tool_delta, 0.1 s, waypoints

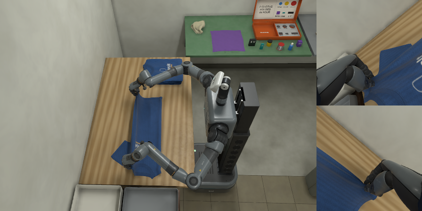R -258 1648 1292, 6 100 0, -100 6 3, 0, tips 16 37 124, 24 51 125, 6 51 125, -13 48 121. L -264 1649 708, 7 100 0, 100 -7 -4, 0, tips 16 -35 124, 24 -51 125, 6 -52 125, -13 -48 121. Base. Camera 1758, -4 81 58, 100 5 0

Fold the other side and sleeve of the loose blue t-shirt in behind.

R501470478505500500500t505531486i498481491m500491495r500500500 L500530477495500501501t504467485i498519491m500510494r500500500 B500500500
